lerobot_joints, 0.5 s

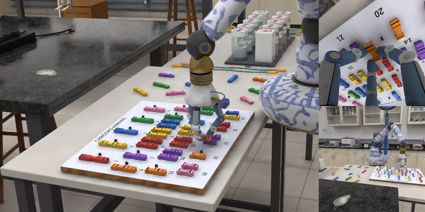R joints -78 38 -28 106 24 42 8, 313 375 915, 1 -1 -100, 87 49 0, 19, tips 0 -18 145, 16 8 146, -15 8 145. Torso joints 579. Base. Camera -128 1631 1506, 38 -85 -35, -92 -39 -5
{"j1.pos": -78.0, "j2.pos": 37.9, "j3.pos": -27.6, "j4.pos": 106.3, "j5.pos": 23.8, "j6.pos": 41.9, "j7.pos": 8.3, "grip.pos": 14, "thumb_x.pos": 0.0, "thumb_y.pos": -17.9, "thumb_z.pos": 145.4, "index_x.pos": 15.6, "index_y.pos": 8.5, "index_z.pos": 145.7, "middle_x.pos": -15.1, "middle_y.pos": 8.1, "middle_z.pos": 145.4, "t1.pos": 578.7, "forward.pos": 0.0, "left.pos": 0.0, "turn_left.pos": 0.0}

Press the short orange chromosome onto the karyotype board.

{"j1.pos": -78.1, "j2.pos": 40.6, "j3.pos": -25.9, "j4.pos": 103.0, "j5.pos": 24.2, "j6.pos": 41.8, "j7.pos": 8.5, "grip.pos": 3, "thumb_x.pos": 0.0, "thumb_y.pos": -17.0, "thumb_z.pos": 144.8, "index_x.pos": 12.0, "index_y.pos": 6.8, "index_z.pos": 144.4, "middle_x.pos": -11.3, "middle_y.pos": 8.1, "middle_z.pos": 144.3, "t1.pos": 578.7, "forward.pos": 0.1, "left.pos": 0.2, "turn_left.pos": 0.0}
